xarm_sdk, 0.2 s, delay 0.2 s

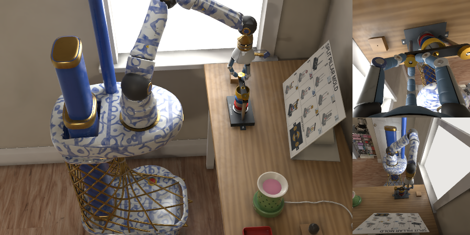R 479 174 167, 0 0 -100, -63 -77 0, 23, tips 0 -20 146, 16 9 146, -17 10 146. Base. Camera 179 -1242 1537, 1 66 -75, 100 -4 -2
arm.set_servo_cartesian([478.8, 174.5, 166.9, 179.9, 0.1, -39.4])
arm.set_gripper_position(139)
arm.move_thumb(0.0, -20.4, 146.3)
arm.move_index(16.2, 8.8, 145.6)
arm.move_middle(-17.0, 10.5, 145.5)
base.move(0.0, 0.0, 0.0)

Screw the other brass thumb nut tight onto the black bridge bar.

arm.set_servo_cartesian([478.6, 175.0, 166.8, 179.6, -0.1, -36.6])
arm.set_gripper_position(158)
arm.move_thumb(0.0, -21.6, 146.3)
arm.move_index(17.4, 9.4, 145.7)
arm.move_middle(-18.5, 11.7, 145.7)
base.move(0.0, -0.1, 0.0)
